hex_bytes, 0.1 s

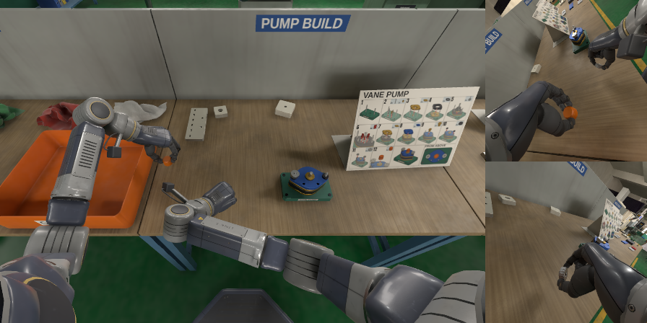R -66 649 338, 5 94 33, 72 -27 64, 13, tips 15 28 124, 15 67 125, 6 45 63, -10 43 56, -22 42 50. L -244 553 425, 0 100 1, -94 0 -34, 21, tips 14 -27 124, 24 -63 126, 6 -62 125, -10 -43 56, -22 -42 51. Base. Head 0 53. Camera 706, 0 80 60, 100 0 0

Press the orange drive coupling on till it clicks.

7F582480B7FE76E74FFFF800800800800800800800800800800800800800800800800800800800800800F00800800800800800800800800800800800800800800800800800800800800
